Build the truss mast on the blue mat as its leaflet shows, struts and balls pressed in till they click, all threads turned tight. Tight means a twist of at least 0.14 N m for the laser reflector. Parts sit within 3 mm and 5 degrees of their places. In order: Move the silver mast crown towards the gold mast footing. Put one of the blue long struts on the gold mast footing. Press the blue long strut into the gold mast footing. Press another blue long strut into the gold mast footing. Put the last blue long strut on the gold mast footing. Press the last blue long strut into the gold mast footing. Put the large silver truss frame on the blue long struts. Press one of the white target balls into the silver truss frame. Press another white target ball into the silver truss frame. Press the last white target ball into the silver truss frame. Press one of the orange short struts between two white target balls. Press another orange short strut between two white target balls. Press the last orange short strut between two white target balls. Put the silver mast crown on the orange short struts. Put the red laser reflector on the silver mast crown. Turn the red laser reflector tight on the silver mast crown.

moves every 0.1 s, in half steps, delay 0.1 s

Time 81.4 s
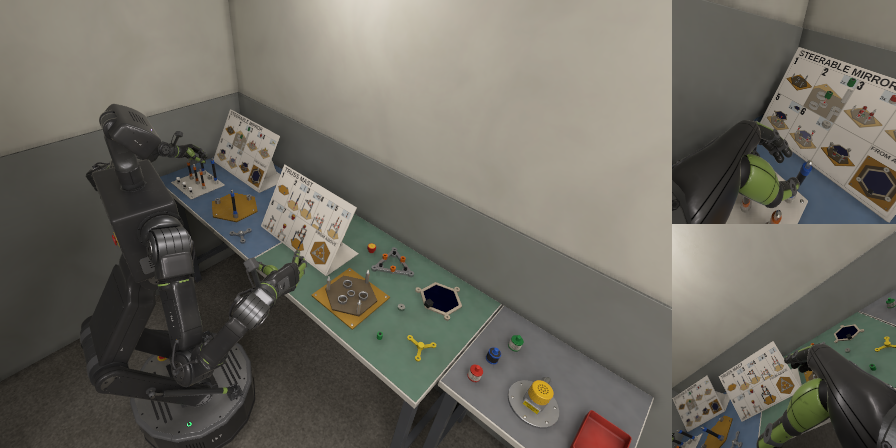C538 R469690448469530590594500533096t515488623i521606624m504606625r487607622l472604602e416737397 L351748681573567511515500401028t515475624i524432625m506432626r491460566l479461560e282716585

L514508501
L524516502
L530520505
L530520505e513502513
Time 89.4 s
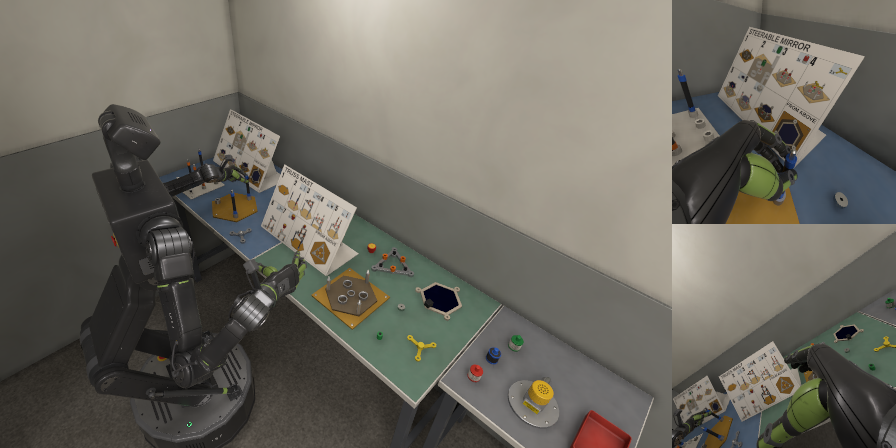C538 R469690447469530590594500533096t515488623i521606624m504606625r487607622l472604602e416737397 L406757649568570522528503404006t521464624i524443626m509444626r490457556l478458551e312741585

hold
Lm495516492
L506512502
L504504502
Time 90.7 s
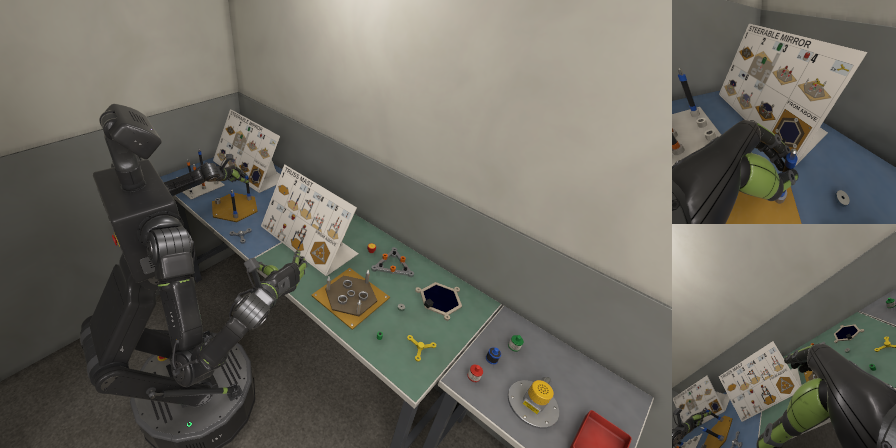C538 R469690448469530590594500533096t515488623i521606624m504606625r487607622l472604602e416737397 L406756649568571520528501404009t519467624i523442626m505444626r490457556l478458551e313741586

Lt499509500i500489500m500486500r500501502l500501501
Lt497510500i500490500m501487500r500501504l500500503
Lt497507500i500494500m501493500r500501503l500501504
Lt497501500r500501506
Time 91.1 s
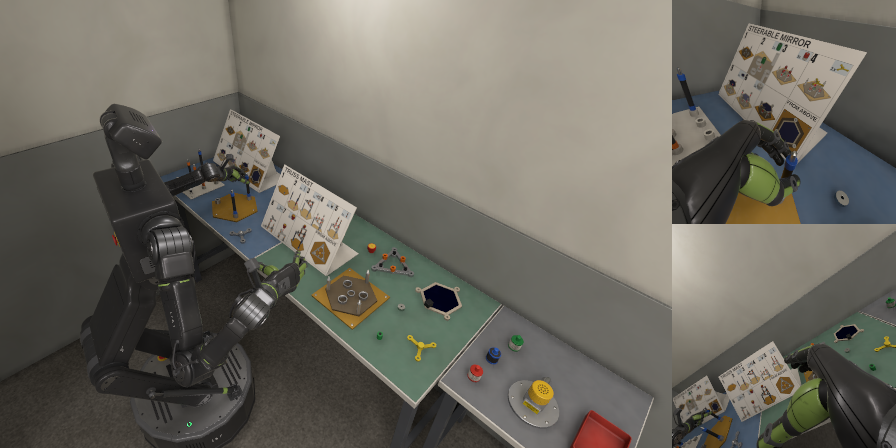C538 R469690448469530590594500533096t515488623i521606624m504606625r487607622l472604602e416737397 L407756649568571520528501404030t517476624i523432626m505431626r490458560l478459554e313741586

L488488495m501501500r500501505l501503504
L473472492t499498500r500501505l501502503
L455462490r500500502l501501503e455476504
L440458493500498500500r500500501e444470503
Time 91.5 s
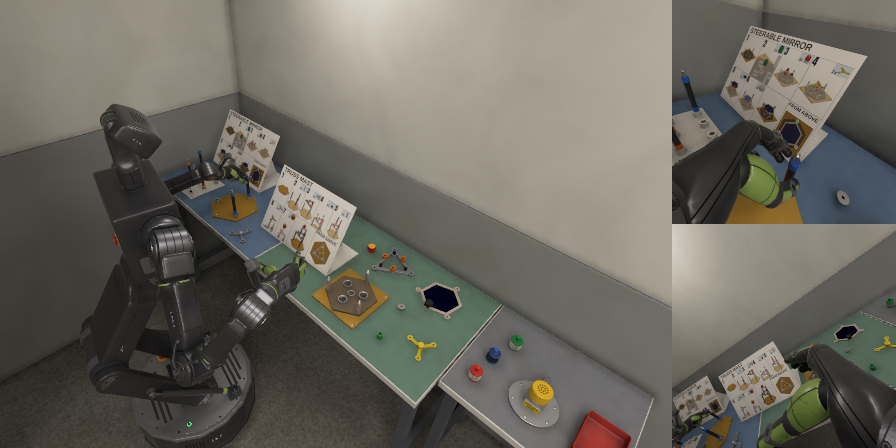C538 R469690448468530590594500533096t515488623i521606624m504606625r487607622l472604602e416737397 L402751647568571521528501404029t515475624i523431626m506432626r490460565l479461558e307738586

L426460498r500500501e432466492
L409466502500496500500l500500501e424464478
L401470510500496500500
L398474516500496498500
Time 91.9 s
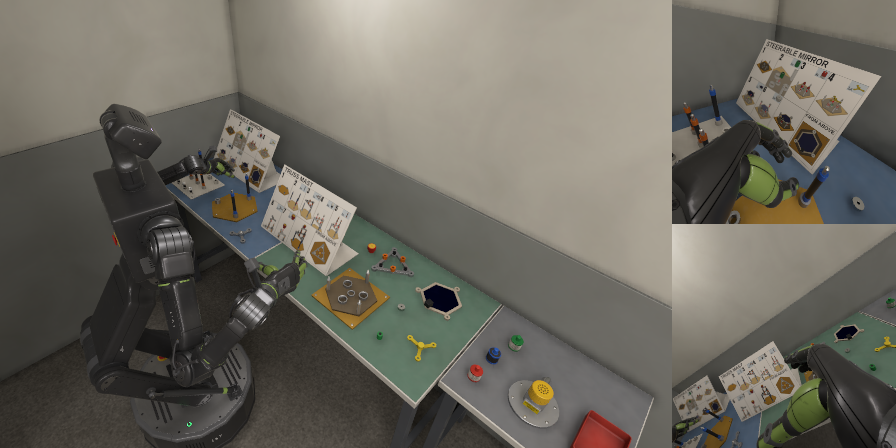C538 R469690448469530590594500533096t515488623i521606624m504606625r487607622l472604602e416737397 L386744648568570522530501405028t515475624i523431626m506432626r490460566l479461559e291731582

L401478528500496498500
L404484538500496500500
L407490550500496500500e458472472
L413496559500496498500e465472481
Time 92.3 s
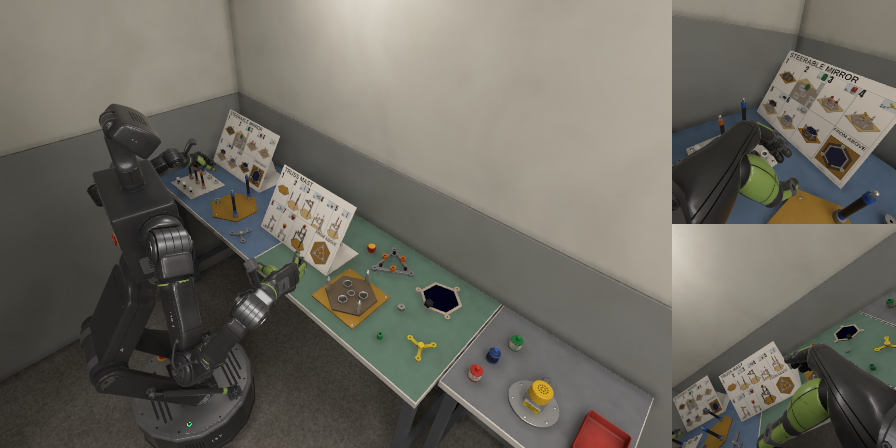C538 R469690448469530590594500533096t515488623i521606624m504606625r487607622l472604602e416737397 L365740654568569524532501405028t515475624i523431626m506432626r490460566l479461560e280725573

L416498563500496498500e475474490
L418500565500496500500e480474498
L418500565500494500500e482472502
L418500563502494498500e485472507
